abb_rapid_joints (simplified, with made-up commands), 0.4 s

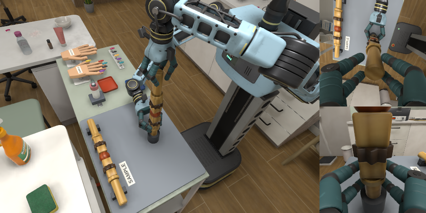R joints 39 36 -61 76 140 -54 -10, 485 -12 109, 0 99 -17, 100 0 0, 29, tips 19 -22 130, 19 23 130, -19 21 130, -19 -19 131. L joints 126 3 -104 61 126 -98 69, 488 -12 403, 0 0 -100, -98 -22 0, 27, tips 18 22 131, 19 -21 131, -19 -21 131, -19 21 131. Torso joints 685. Base. Camera 732 381 825, -35 -52 -78, -87 48 7
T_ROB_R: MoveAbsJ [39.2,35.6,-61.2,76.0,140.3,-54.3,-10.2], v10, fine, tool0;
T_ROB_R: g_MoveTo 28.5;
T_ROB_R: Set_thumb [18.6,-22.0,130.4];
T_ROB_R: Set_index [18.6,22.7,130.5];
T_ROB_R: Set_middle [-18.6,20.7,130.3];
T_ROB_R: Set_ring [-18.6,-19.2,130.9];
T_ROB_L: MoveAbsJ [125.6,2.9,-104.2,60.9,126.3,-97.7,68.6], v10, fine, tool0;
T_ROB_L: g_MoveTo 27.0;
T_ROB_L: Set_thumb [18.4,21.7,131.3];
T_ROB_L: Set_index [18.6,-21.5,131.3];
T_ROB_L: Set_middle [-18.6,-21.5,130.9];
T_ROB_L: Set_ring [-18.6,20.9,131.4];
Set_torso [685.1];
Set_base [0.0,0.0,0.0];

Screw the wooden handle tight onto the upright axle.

T_ROB_R: MoveAbsJ [39.2,35.8,-61.2,76.2,140.3,-54.3,-10.2], v10, fine, tool0;
T_ROB_R: g_MoveTo 13.7;
T_ROB_R: Set_thumb [18.5,8.7,115.6];
T_ROB_R: Set_index [17.6,-22.5,101.8];
T_ROB_R: Set_middle [-19.6,-24.4,98.8];
T_ROB_R: Set_ring [-19.6,24.7,99.4];
T_ROB_L: MoveAbsJ [125.7,2.9,-104.1,61.0,126.4,-97.7,68.6], v10, fine, tool0;
T_ROB_L: g_MoveTo 1.0;
T_ROB_L: Set_thumb [18.4,13.2,131.4];
T_ROB_L: Set_index [18.6,-13.2,131.4];
T_ROB_L: Set_middle [-18.6,-13.2,131.0];
T_ROB_L: Set_ring [-18.6,12.7,131.4];
Set_base [-0.1,-0.1,0.0];
